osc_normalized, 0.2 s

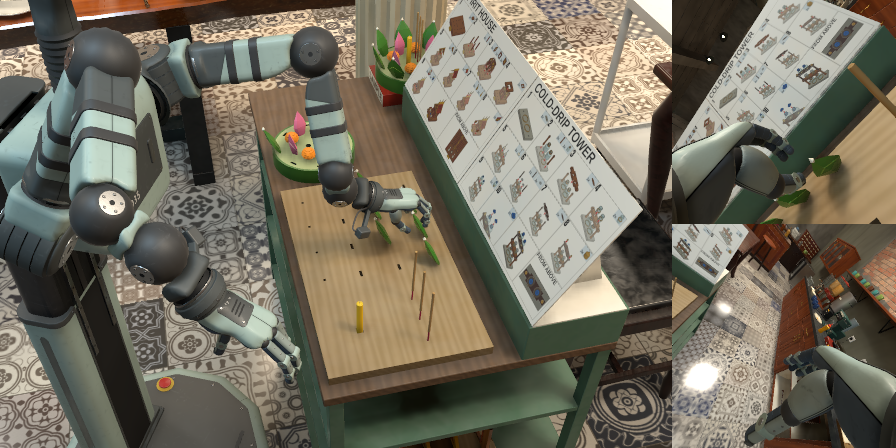R 444 -332 438, 0 0 -100, 100 0 0, 81, tips 13 -10 103, 18 89 104, 3 90 105, -11 90 102. L 563 282 126, 34 18 -92, -82 -43 -39, 25, tips 12 -20 105, 19 -58 105, 6 -58 105, -8 -34 55. Base. Camera 695 -876 1214, -19 71 -68, 97 24 -2

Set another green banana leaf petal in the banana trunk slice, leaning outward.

[0.000, -0.002, -0.001, 0.000, 0.000, 0.000, -1.00, 0.000, 0.000, 0.000, 0.000, 0.000, 0.000, 0.000, 0.000, 0.000, 0.000, 0.000, 0.000, 0.048, -0.039, -0.069, 0.011, -0.017, -0.026, 0.39, 0.000, 0.000, 0.000, 0.000, 0.000, 0.000, 0.000, 0.000, 0.000, 0.000, 0.000, 0.000, 0.000, 0.000, 0.000]
